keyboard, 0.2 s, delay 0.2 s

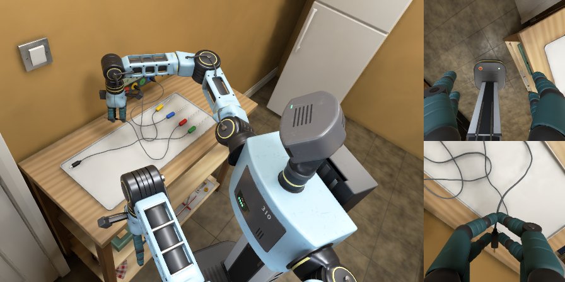R -194 804 780, 4 100 1, 11 0 -99, 0, tips 18 0 130, 19 9 131, -19 12 130, -19 -10 130. L -39 717 308, 0 100 0, -40 0 91, 112, tips 19 66 131, 19 -66 131, -19 -66 131, -19 66 131. Base. Camera 948, 15 74 66, 98 -19 0

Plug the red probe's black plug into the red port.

R> d11 r1 w29 k1 e8 j1
